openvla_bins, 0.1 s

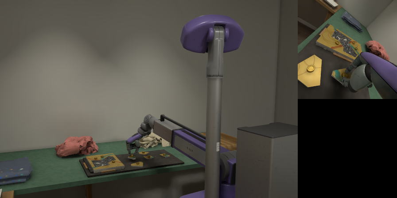R -98 337 1797, 1 99 12, -100 2 -5, 0, tips 15 37 122, 15 65 123, 7 33 78, -8 29 70, -17 30 61. Base. Camera 601, 0 -99 -12

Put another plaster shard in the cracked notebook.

128 128 128 128 128 128 0 128 128 128 128 128 128 128 129 128 128 128 128 128 128 128 128 128 128
